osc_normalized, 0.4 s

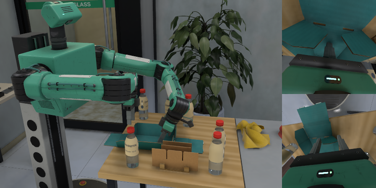R 360 98 866, 3 -11 -99, -19 98 -12, 56. L 528 68 798, -42 -9 -90, 19 -98 1, 0. Base. Camera 949 -1062 1493, -39 85 -35, 92 40 -4

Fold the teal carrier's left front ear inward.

[0.004, -0.536, 0.058, 0.146, 0.032, 0.000, 0.40, 0.001, -0.003, -0.001, 0.000, 0.000, 0.000, 1.00, 0.000, 0.000, 0.000]
